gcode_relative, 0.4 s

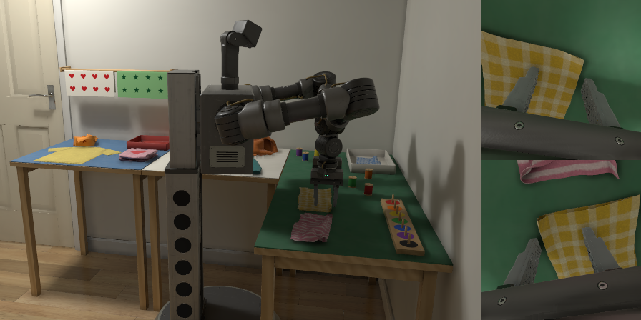R 395 -103 785, 0 0 -100, -98 18 0, 55. L 428 76 785, 0 0 -100, 98 -19 0, 56. Base. Camera 87 -1628 1332, 0 97 -25, 100 0 1

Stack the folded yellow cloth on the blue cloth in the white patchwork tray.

T1 G91 G1 X-0.1 Y0.2 Z-6.2
T2 G91 G1 X-0.2 Y0.8 Z-6.1
